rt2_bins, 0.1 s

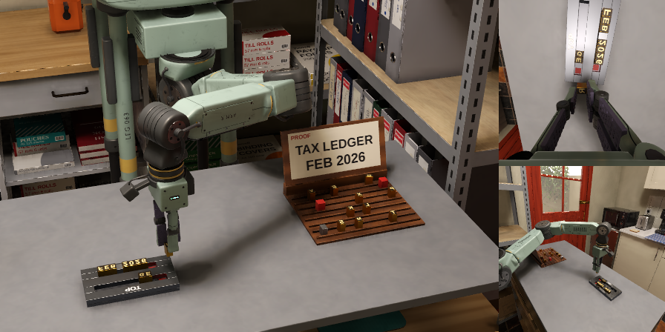R 722 -182 95, -1 0 -100, -100 -4 1, 16. Base. Camera 1943 -467 998, -81 29 -51, 34 94 0

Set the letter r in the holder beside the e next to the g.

0 130 122 123 128 128 123 228 128 128 128
